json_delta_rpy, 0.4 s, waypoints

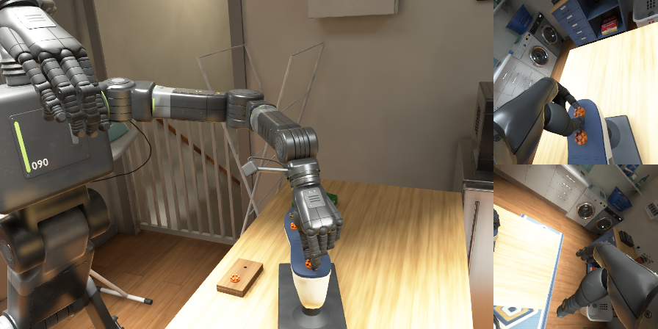R 441 -152 1359, 0 0 -100, 100 0 0, 96, tips 15 -12 123, 21 106 124, 4 106 125, -13 107 122, -28 104 102. L 589 181 1017, 0 1 -100, -80 60 0, 7, tips 14 -32 124, 15 -64 125, 7 -45 63, -10 -43 56, -22 -41 51. Base. Camera 949 -421 1480, -60 72 -35, 78 62 -6

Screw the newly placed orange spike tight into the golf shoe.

{"right": {"position": {"x": -0.2, "y": 0.0, "z": 0.2}, "thumb": {"thumb_x": 0.0, "thumb_y": 0.1, "thumb_z": 0.0}}, "left": {"position": {"x": -0.2, "y": -1.0, "z": -1.2}, "rotation": {"roll": -0.3, "pitch": -0.2, "yaw": -11.7}, "grip": 0.10, "thumb": {"thumb_x": 0.4, "thumb_y": 2.7, "thumb_z": 0.2}, "index": {"index_x": -0.3, "index_y": -2.1, "index_z": 0.3}, "middle": {"middle_x": 0.0, "middle_y": 0.0, "middle_z": -0.1}, "ring": {"ring_x": 0.0, "ring_y": 1.2, "ring_z": 0.1}, "little": {"little_x": 0.8, "little_y": 0.9, "little_z": 0.6}}, "base": {"forward": -0.1, "left": 0.0, "turn_left": 0.0}}
